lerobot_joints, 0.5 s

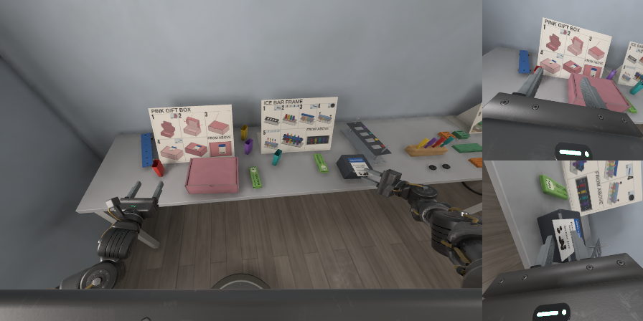R joints 39 48 -89 20 31 49 14, 603 -603 942, 81 40 -43, 47 1 88, 34. L joints -9 50 -48 128 54 -24 20, 459 336 1079, 99 0 -15, 0 -100 0, 72. Torso joints 928. Base. Head 0 50. Camera 129 1 1619, 64 0 -77, 0 -100 0
{"right_j1.pos": 39.0, "right_j2.pos": 47.8, "right_j3.pos": -89.0, "right_j4.pos": 19.9, "right_j5.pos": 31.5, "right_j6.pos": 49.1, "right_j7.pos": 14.1, "right_grip.pos": 30, "left_j1.pos": -9.0, "left_j2.pos": 49.7, "left_j3.pos": -47.8, "left_j4.pos": 127.9, "left_j5.pos": 54.4, "left_j6.pos": -24.0, "left_j7.pos": 19.7, "left_grip.pos": 65, "t1.pos": 928.4, "forward.pos": 0.0, "left.pos": 0.0, "turn_left.pos": 0.0, "pan.pos": -0.1, "tilt.pos": 50.3}

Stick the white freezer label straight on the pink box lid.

{"right_j1.pos": 39.0, "right_j2.pos": 47.0, "right_j3.pos": -88.5, "right_j4.pos": 18.1, "right_j5.pos": 31.4, "right_j6.pos": 50.2, "right_j7.pos": 14.2, "right_grip.pos": 2, "left_j1.pos": -9.1, "left_j2.pos": 49.8, "left_j3.pos": -47.7, "left_j4.pos": 128.0, "left_j5.pos": 54.4, "left_j6.pos": -24.0, "left_j7.pos": 19.8, "left_grip.pos": 65, "t1.pos": 928.6, "forward.pos": 0.0, "left.pos": 0.0, "turn_left.pos": 0.0, "pan.pos": -0.2, "tilt.pos": 50.3}
